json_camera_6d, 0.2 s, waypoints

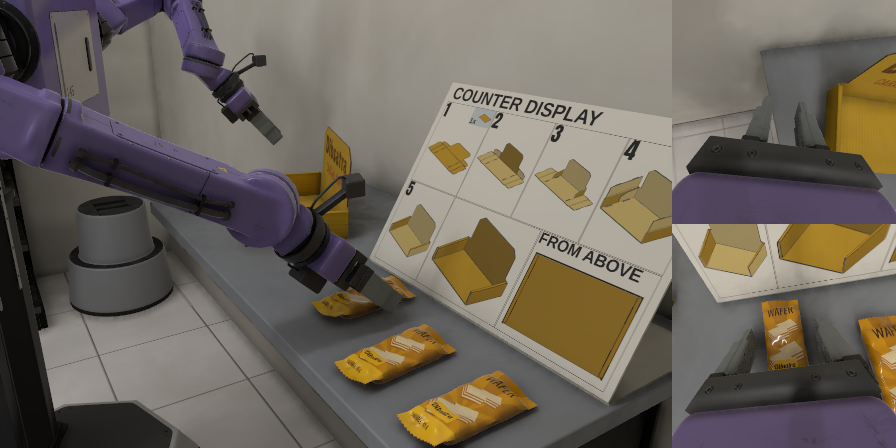R 43 84 797, 61 49 63, 56 29 -77, 81. L -136 -194 1298, 65 66 38, 19 35 -92, 34. Base. Camera 386, 0 -94 -35
{"right": {"position": [0.043, 0.084, 0.797], "rotation": [0.565, -0.819, 0.098, 0.560, 0.294, -0.774], "gripper": 0.081}, "left": {"position": [-0.136, -0.194, 1.298], "rotation": [0.737, -0.668, -0.105, 0.187, 0.351, -0.917], "gripper": 0.034}, "base": [0.000, 0.000, 0.000]}

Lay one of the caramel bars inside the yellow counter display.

{"right": {"position": [0.044, 0.083, 0.796], "rotation": [0.565, -0.820, 0.098, 0.560, 0.293, -0.775], "gripper": 0.049}, "left": {"position": [-0.136, -0.195, 1.299], "rotation": [0.736, -0.669, -0.106, 0.187, 0.351, -0.918], "gripper": 0.034}, "base": [0.000, 0.000, 0.000]}
